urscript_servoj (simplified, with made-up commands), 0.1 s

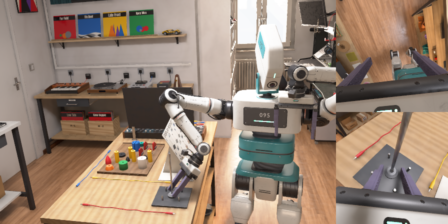R joints -58 136 22 131 -135 75 146, 426 -389 34, 44 -51 -74, -76 -65 0, 52. L joints 145 35 -106 103 -44 98 -115, 345 142 352, 0 0 -100, 0 -100 0, 128. Torso joints 380. Base. Camera 1690 181 890, -87 -39 -31, -39 92 -7
right: servoj([-1.0113, 2.3752, 0.3920, 2.2911, -2.3566, 1.3011, 2.5535])
right: rq_move(151)
left: servoj([2.5259, 0.6156, -1.8486, 1.8053, -0.7614, 1.7020, -2.0074])
left: rq_move(0)
set_torso([0.380])
set_base([0.000, 0.000, 0.0000])

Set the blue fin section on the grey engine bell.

right: servoj([-0.9310, 2.3465, 0.4640, 2.3594, -2.2438, 1.3827, 2.5055])
left: servoj([2.5254, 0.6174, -1.8492, 1.8073, -0.7624, 1.7008, -2.0076])
set_base([0.000, 0.000, 0.0002])
